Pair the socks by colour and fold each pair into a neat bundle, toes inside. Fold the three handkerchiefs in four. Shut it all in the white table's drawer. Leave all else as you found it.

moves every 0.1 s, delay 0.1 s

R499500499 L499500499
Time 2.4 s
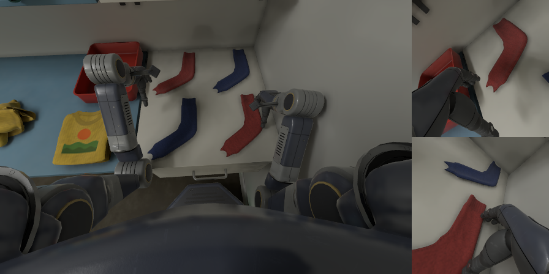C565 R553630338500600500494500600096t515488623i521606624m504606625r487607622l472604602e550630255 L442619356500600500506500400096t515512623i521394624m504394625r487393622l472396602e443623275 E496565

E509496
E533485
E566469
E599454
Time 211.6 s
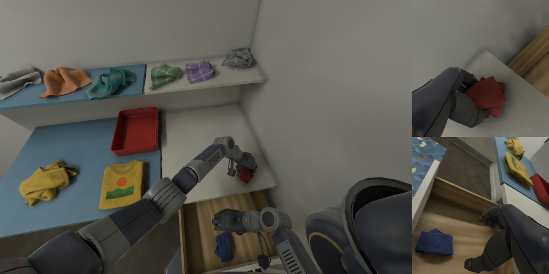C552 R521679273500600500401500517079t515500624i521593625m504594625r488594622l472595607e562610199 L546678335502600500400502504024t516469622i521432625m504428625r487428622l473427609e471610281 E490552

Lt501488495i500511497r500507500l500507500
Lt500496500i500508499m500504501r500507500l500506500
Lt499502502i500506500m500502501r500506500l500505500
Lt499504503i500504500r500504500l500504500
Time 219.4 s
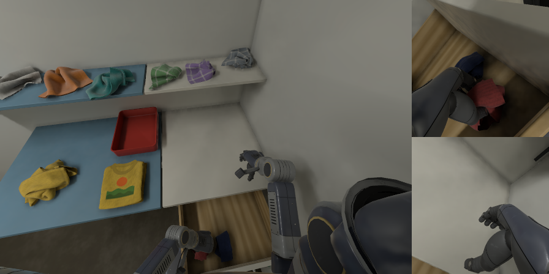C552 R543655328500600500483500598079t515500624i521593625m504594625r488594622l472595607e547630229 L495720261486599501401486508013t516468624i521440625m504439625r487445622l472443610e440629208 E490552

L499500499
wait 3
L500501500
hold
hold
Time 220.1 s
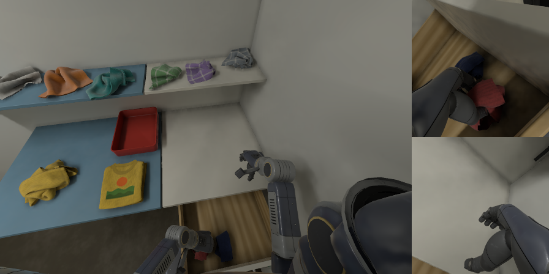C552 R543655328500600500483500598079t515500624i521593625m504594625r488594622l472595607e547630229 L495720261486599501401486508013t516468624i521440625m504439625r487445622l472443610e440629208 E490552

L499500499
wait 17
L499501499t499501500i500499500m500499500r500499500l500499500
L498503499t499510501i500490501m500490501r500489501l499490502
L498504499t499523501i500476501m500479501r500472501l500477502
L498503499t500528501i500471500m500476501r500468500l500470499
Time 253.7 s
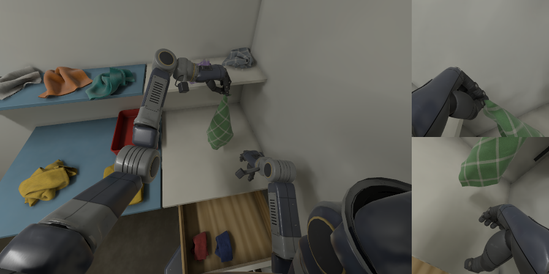C552 R543655327500600500483500598079t515500624i521593625m504594625r488594622l472595607e547630228 L518590374549587511415550481000t513454621i522451625m504454625r487453622l472451609e454593299 E490552

L494513492
L494516490500499500500
L493519489
L492520488500499500500
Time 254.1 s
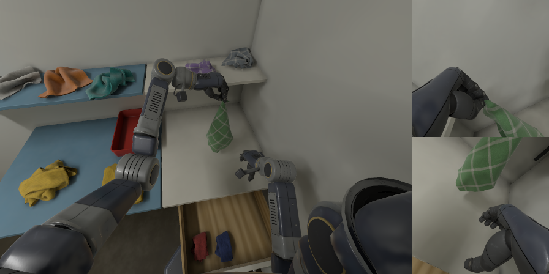C552 R543655327500600500483500598079t515500624i521593625m504594625r488594622l472595607e547630228 L516595371549587511416550481000t513454621i522451625m504454625r487453622l472451609e453598296 E490552

L492520488500498499500
L492520488
L491519487500499500500
L490518487
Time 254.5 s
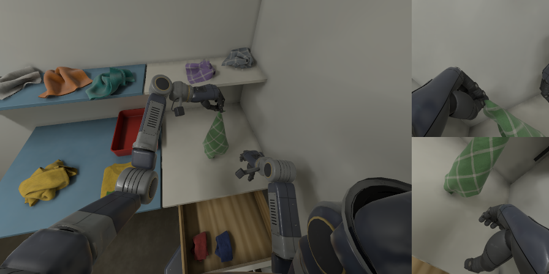C552 R543655327500600500483500598079t515500624i521593625m504594625r488594622l472595607e547630228 L513606366549586512416551479000t513454621i522451625m504454625r487453622l472451609e451607290 E490552

L490518487
L490518486500499500500
L489518486
L489518486500499500500
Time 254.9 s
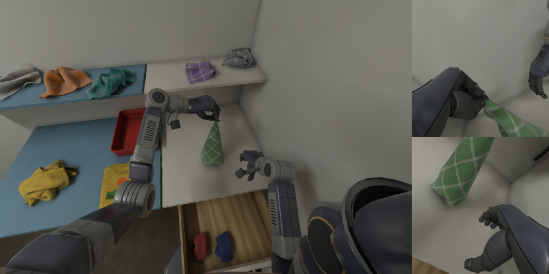C552 R543655327500600500483500598079t515500624i521593625m504594625r488594622l472595607e547630228 L509614360549586513417550478000t513454621i522451625m504454625r487453622l472451609e449614283 E490552

L489517485
L489517485500499500500
L489517486
L488517486499499500500
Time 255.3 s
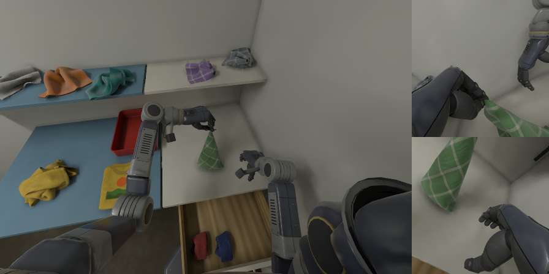C552 R543655327500600500483500598079t515500624i521593625m504594625r488594622l472595607e547630228 L504622355548586514417550477000t513454621i522451625m504454625r487453622l472451609e447620275 E490552

L488517485
L489517485
L489516485500499500500
L488516485
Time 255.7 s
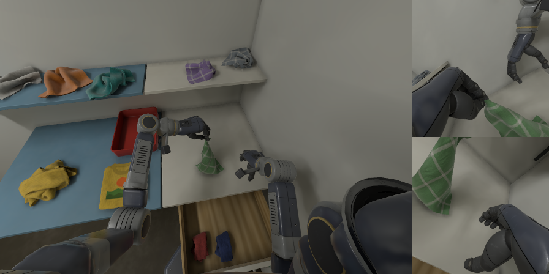C552 R543655327500600500483500598079t515500624i521593625m504594625r488594622l472595607e547630229 L499629349548586514417550475000t513454621i522451625m504454625r487453622l472451609e445625268 E490552

L488516485500499500500
L489516485
L489517485500499500500
L489517485
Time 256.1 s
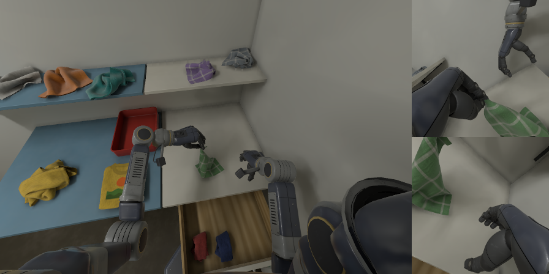C552 R543655327500600500483500598079t515500624i521593625m504594625r488594622l472595607e547630229 L495636343548586515417550474000t513454621i522451625m504454625r487453622l472451609e444629259 E490552

L489516484
L489516484500499500500
L488517485
L488516485
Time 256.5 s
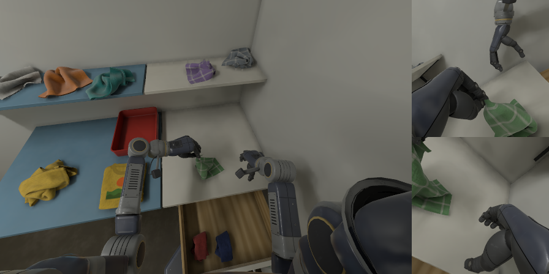C552 R543655327500600500483500598079t515500624i521593625m504594625r488594622l472595607e547630229 L490644336548586516418550473000t513454621i522451625m504454625r487453622l472451609e444631251 E490552

L489516484500499500500
L489516484
L489516484500499500500
L489516485
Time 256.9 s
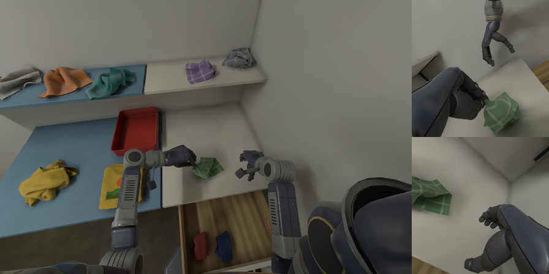C552 R543655327500600500483500598079t515500624i521593625m504594625r488594622l472595607e547630229 L485651330548586516418550472000t513454621i522451625m504454625r487453622l472451609e444633243 E490552

L488516485500499500500
L488515484
L490514485
L491513486500499500500
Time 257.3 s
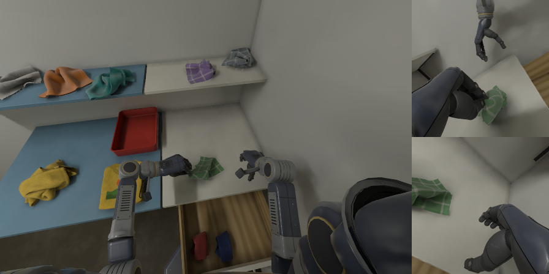C552 R543655327500600500483500598079t515500624i521593625m504594625r488594622l472595607e547630229 L480658324547586517419550471000t513454621i522451625m504454625r487453622l472451609e445633236 E490552

L492510488
L494507491
L496504495
hold
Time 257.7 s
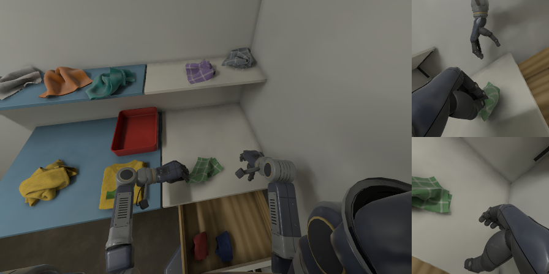C552 R543655328500600500483500598079t515500624i521593625m504594625r488594622l472595607e547630229 L477662319547586517419550470000t513454621i522451625m504454625r487453622l472451609e445633231 E490552

hold
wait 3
L500500500
hold
hold
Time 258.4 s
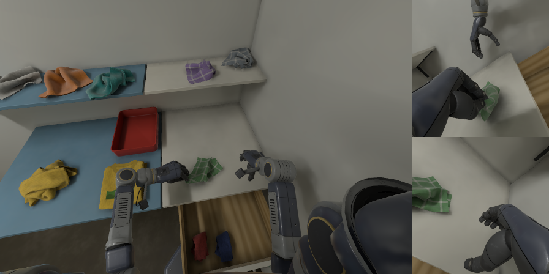C552 R543655328500600500483500598079t515500624i521593625m504594625r488594622l472595607e547630229 L477663320547586517419550470000t513454621i522451625m504454625r487453622l472451609e445633231 E490552

hold
R494500502500497500500t500510500i500491500m500492500r500492500l500495502
R488500505500493500500t500514500i500487500m500488500r500489500l500491502
R483500509500490500500t500513500i500487500m500488500r500489500l500490502
R480501511500488500500t500512500i500487500m500488500r500488500l500487500
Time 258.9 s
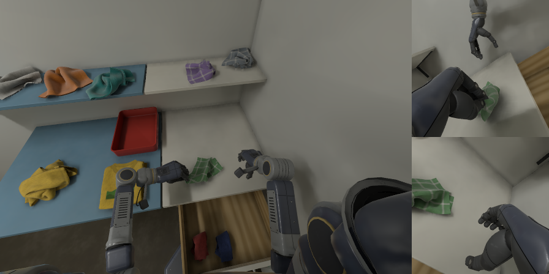C552 R542655329500600500479500598070t515505624i521589625m504590625r488590622l472593608e547630231 L477663320547586517419550470000t513454621i522451625m504454625r487453622l472451609e445633232 E490552

R477501512500486500500t500510500i500488500m500488500r500488500l500488500
R475501512500485500500t500509500i500488500m500488500r500488500l500489500
R475501513501484500500t500509500i500495500m500490500r500489500l500495500
R475502512501484500500t500507500i500496500m500495500r500494500l500495500
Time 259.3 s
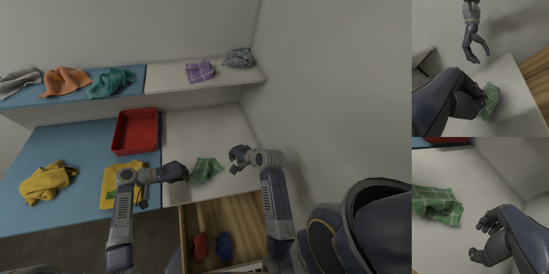C552 R531655335500600500458500591036t515521624i521570625m504572625r488573622l472575609e548632240 L477663320547586517419550470000t513454621i522451625m504454625r487453622l472451609e445633231 E490552

R475502511500485500500t500502500i500498500m500497500r500496500l500495500
R475502511500485500500i500500501m500499500
R476503511500484500500t500506498i500496499m500497499
R476503510500484500500t500502500i500499500m500499500
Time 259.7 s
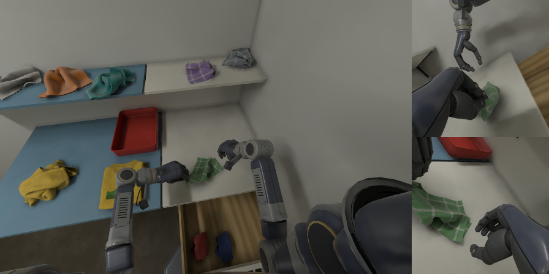C552 R522656340500600500440500580026t515526624i521567625m504567625r488567622l472570609e549633250 L477663319547586517419550470000t513454621i522451625m504454625r487453622l472451609e445633231 E490552

R475504510501486500500t500506499i500495499m500498500
R473505509501487500500t500499501i500501500m500501500
R471508509500487500500i500501500
R470510510500487500500
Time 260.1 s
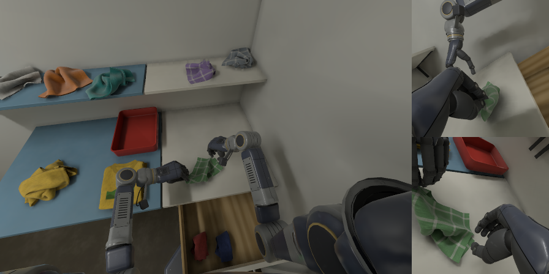C552 R510659345501600500421501562019t515530624i521563625m504565625r488566622l472568609e548633260 L477663319547586517419550470000t513454621i522451625m504454625r487453622l472451609e446633231 E490552

R471512510500487501500 L499500499
R474514508500487501500
R479516506501488500500
R484517504501488500500
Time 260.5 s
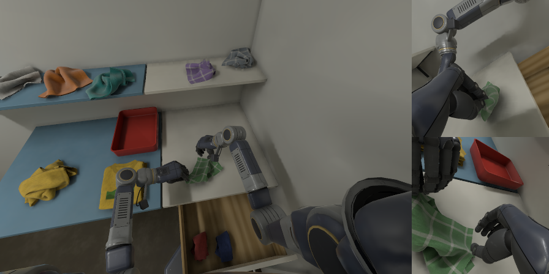C552 R497664350500600499410501544022t515528624i521565625m504566625r488566622l472568609e546631270 L477663319547586517419550470000t513454621i522451625m504454625r487453622l472451609e446633231 E490552

R490518501500491500500
R496518500500495500500
R499516499501497501500
R500513499
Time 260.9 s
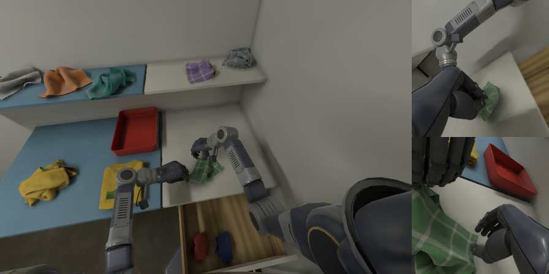C552 R493671351501600499405501532022t515528624i521565625m504566625r488566622l472568609e545629275 L477663319547586517419550470000t513454621i522451625m504454625r487453622l472451609e446633231 E490552

R500508498
hold
hold
hold
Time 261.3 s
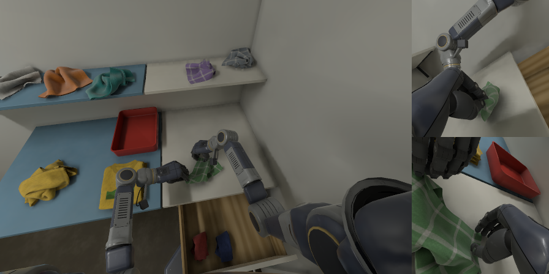C552 R493676351500600500405500530022t515528624i521565625m504566625r488566622l472568609e545630274 L477663319547586517419550470000t513454621i522451625m504454625r487453622l472451609e446633231 E490552

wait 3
R500501499
R501502499
R502502498
R502502498
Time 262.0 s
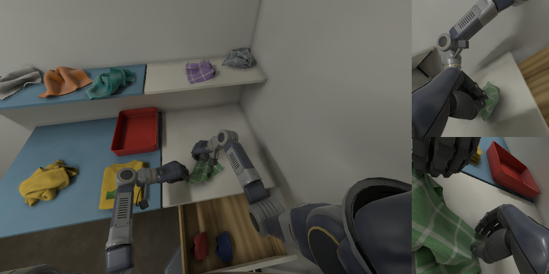C552 R493677351500600500405500530022t515528624i521565625m504566625r488566622l472568609e545630274 L477663319547586517419550470000t513454621i522451625m504454625r487453622l472451609e446633231 E490552

R500502498
R499503499
R499503499
R500502499
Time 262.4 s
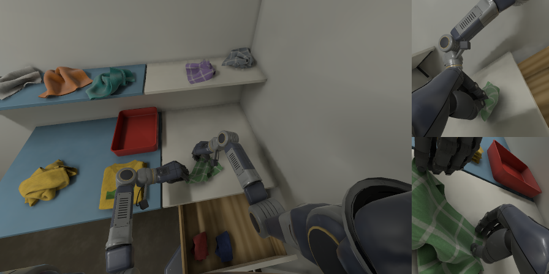C552 R494678351500600500405500531023t515528624i521565625m504566625r488566622l472568609e546630273 L477663319547586517419550470000t513454621i522451625m504454625r487453622l472451609e446633231 E490552

R500503498t499499500
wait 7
Rt499504500i500496500m500496500r500494500l500495500
hold
Rt500504500i500496500m500496500r500494500l500495500
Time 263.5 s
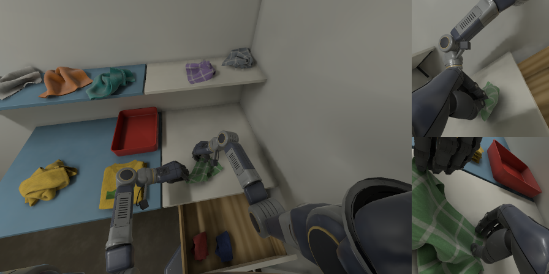C552 R494678351500600500405500531022t515529624i521565625m504565625r488565622l472567609e545630274 L477663320547586517419550470000t513454621i522451625m504454625r487453622l472451609e446633231 E490552

Rt500504500i500496500m500495500r500494500l500495500
Rt500504500i500496500r500494500l500495500
Rt500504500i500495500m500495500r500494500l500495500
Rt500504500i500495500m500495500r500494499l500495500
